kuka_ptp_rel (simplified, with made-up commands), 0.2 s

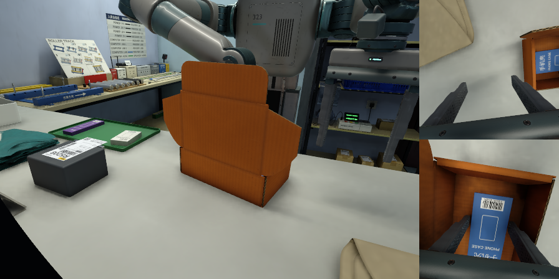R joints 94 11 -116 95 -89 64 7, 569 9 15, 0 0 -100, -97 23 0, 84. L joints 102 43 -107 100 97 -79 42, 623 257 146, 0 0 -100, -23 -97 0, 96. Torso joints 694. Base. Camera 1093 171 311, -86 -36 -37, -40 92 2

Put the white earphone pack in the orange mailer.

R: PTP_REL {A1 0.82, A2 0.19, A3 0.51, A4 0.50, A5 0.69, A6 0.59, A7 0.00}
